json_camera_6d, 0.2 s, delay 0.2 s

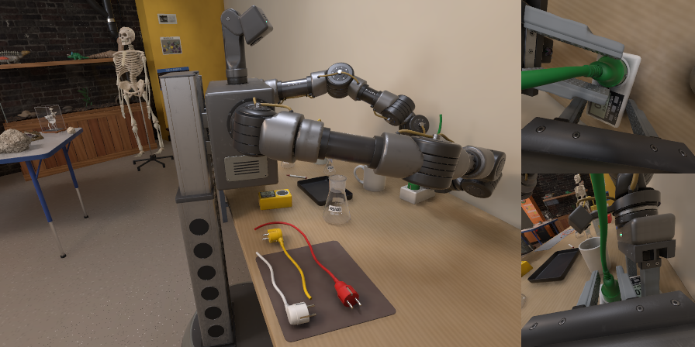R 509 7 1001, -39 -5 92, 90 -23 37, 29. L 557 45 1044, 15 99 2, -44 5 90, 67. Base. Camera 503, -6 -92 -37
{"right": {"position": [0.509, 0.007, 1.001], "rotation": [-0.188, -0.973, -0.137, 0.900, -0.227, 0.373], "gripper": 0.029}, "left": {"position": [0.557, 0.045, 1.044], "rotation": [-0.885, 0.139, -0.445, -0.442, 0.052, 0.896], "gripper": 0.067}, "base": [0.000, 0.000, 0.000]}

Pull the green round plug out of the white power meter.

{"right": {"position": [0.511, 0.017, 1.003], "rotation": [-0.184, -0.969, -0.166, 0.871, -0.239, 0.429], "gripper": 0.029}, "left": {"position": [0.557, 0.048, 1.045], "rotation": [-0.886, 0.137, -0.442, -0.439, 0.055, 0.897], "gripper": 0.057}, "base": [0.000, 0.000, 0.000]}
